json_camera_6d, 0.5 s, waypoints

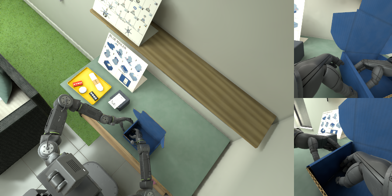R -118 267 1506, -70 5 71, 38 -82 43, 26, tips 12 22 105, 19 64 107, 3 57 105, -9 56 102, -22 58 91. L -140 217 1495, 54 76 36, -65 65 -39, 79, tips 16 7 104, 19 -82 106, 3 -89 106, -10 -90 102, -24 -88 86. Base. Camera 1505, 12 -42 -90
{"right": {"position": [-0.118, 0.267, 1.506], "rotation": [-0.602, -0.571, -0.558, 0.379, -0.820, 0.429], "gripper": 0.026, "thumb": [0.012, 0.022, 0.105], "index": [0.019, 0.064, 0.107], "middle": [0.003, 0.057, 0.105], "ring": [-0.009, 0.056, 0.102], "little": [-0.022, 0.058, 0.091]}, "left": {"position": [-0.140, 0.217, 1.495], "rotation": [0.532, 0.020, -0.846, -0.649, 0.652, -0.392], "gripper": 0.079, "thumb": [0.016, 0.007, 0.104], "index": [0.019, -0.082, 0.106], "middle": [0.003, -0.089, 0.106], "ring": [-0.010, -0.090, 0.102], "little": [-0.024, -0.088, 0.086]}, "base": [0.000, 0.000, 0.000]}

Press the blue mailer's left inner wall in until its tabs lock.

{"right": {"position": [-0.122, 0.267, 1.512], "rotation": [-0.600, -0.574, -0.557, 0.373, -0.817, 0.440], "gripper": 0.029, "thumb": [0.012, 0.022, 0.105], "index": [0.020, 0.069, 0.107], "middle": [0.003, 0.057, 0.105], "ring": [-0.011, 0.058, 0.103], "little": [-0.024, 0.059, 0.092]}, "left": {"position": [-0.140, 0.218, 1.495], "rotation": [0.533, 0.018, -0.846, -0.652, 0.646, -0.396], "gripper": 0.081, "thumb": [0.020, 0.011, 0.103], "index": [0.019, -0.077, 0.107], "middle": [0.003, -0.089, 0.106], "ring": [-0.010, -0.090, 0.102], "little": [-0.024, -0.088, 0.086]}, "base": [0.000, 0.000, 0.000]}
